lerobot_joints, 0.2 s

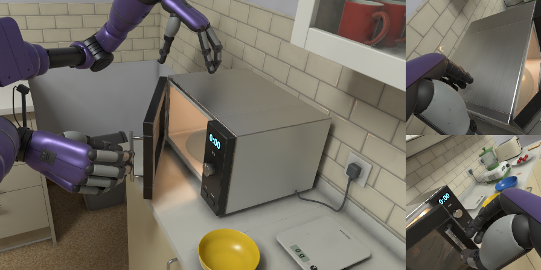R joints 101 -13 -105 121 -160 103 10, 515 321 128, 42 82 -38, 89 -46 0, 29, tips 26 54 217, 37 109 219, 7 109 219, -21 110 213, -48 114 191. L joints 18 76 36 110 81 -105 11, 546 767 282, 0 0 -100, -100 -1 0, 168, tips 26 19 216, 37 -182 218, 7 -183 219, -22 -184 213, -49 -181 180. Torso joints 413. Camera 962 -443 693, -23 84 -49, 95 30 8
{"right_j1.pos": 100.9, "right_j2.pos": -13.4, "right_j3.pos": -105.3, "right_j4.pos": 121.2, "right_j5.pos": -159.8, "right_j6.pos": 103.4, "right_j7.pos": 9.6, "right_grip.pos": 17, "right_thumb_x.pos": 26.2, "right_thumb_y.pos": 54.1, "right_thumb_z.pos": 217.3, "right_index_x.pos": 36.5, "right_index_y.pos": 108.8, "right_index_z.pos": 219.4, "right_middle_x.pos": 7.0, "right_middle_y.pos": 109.4, "right_middle_z.pos": 219.1, "right_ring_x.pos": -21.4, "right_ring_y.pos": 109.6, "right_ring_z.pos": 212.6, "right_little_x.pos": -48.1, "right_little_y.pos": 113.7, "right_little_z.pos": 191.0, "left_j1.pos": 17.7, "left_j2.pos": 75.6, "left_j3.pos": 35.9, "left_j4.pos": 109.5, "left_j5.pos": 80.9, "left_j6.pos": -104.9, "left_j7.pos": 11.4, "left_grip.pos": 100, "left_thumb_x.pos": 26.3, "left_thumb_y.pos": 18.5, "left_thumb_z.pos": 216.2, "left_index_x.pos": 36.8, "left_index_y.pos": -182.5, "left_index_z.pos": 218.3, "left_middle_x.pos": 7.0, "left_middle_y.pos": -183.1, "left_middle_z.pos": 219.2, "left_ring_x.pos": -21.9, "left_ring_y.pos": -184.0, "left_ring_z.pos": 212.8, "left_little_x.pos": -49.0, "left_little_y.pos": -180.9, "left_little_z.pos": 179.9, "t1.pos": 412.5}

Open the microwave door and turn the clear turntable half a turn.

{"right_j1.pos": 99.4, "right_j2.pos": -8.5, "right_j3.pos": -100.8, "right_j4.pos": 123.5, "right_j5.pos": -155.8, "right_j6.pos": 101.5, "right_j7.pos": -0.7, "right_grip.pos": 17, "right_thumb_x.pos": 26.7, "right_thumb_y.pos": 53.9, "right_thumb_z.pos": 217.5, "right_index_x.pos": 36.5, "right_index_y.pos": 109.0, "right_index_z.pos": 219.4, "right_middle_x.pos": 7.0, "right_middle_y.pos": 109.5, "right_middle_z.pos": 219.1, "right_ring_x.pos": -21.4, "right_ring_y.pos": 109.0, "right_ring_z.pos": 212.8, "right_little_x.pos": -48.4, "right_little_y.pos": 114.1, "right_little_z.pos": 191.2, "left_j1.pos": 17.8, "left_j2.pos": 75.9, "left_j3.pos": 35.7, "left_j4.pos": 109.4, "left_j5.pos": 81.1, "left_j6.pos": -104.8, "left_j7.pos": 11.5, "left_grip.pos": 100, "left_thumb_x.pos": 26.3, "left_thumb_y.pos": 18.5, "left_thumb_z.pos": 216.2, "left_index_x.pos": 36.8, "left_index_y.pos": -182.4, "left_index_z.pos": 218.3, "left_middle_x.pos": 7.0, "left_middle_y.pos": -183.0, "left_middle_z.pos": 219.2, "left_ring_x.pos": -21.9, "left_ring_y.pos": -183.9, "left_ring_z.pos": 212.8, "left_little_x.pos": -49.0, "left_little_y.pos": -180.9, "left_little_z.pos": 180.0, "t1.pos": 412.2}
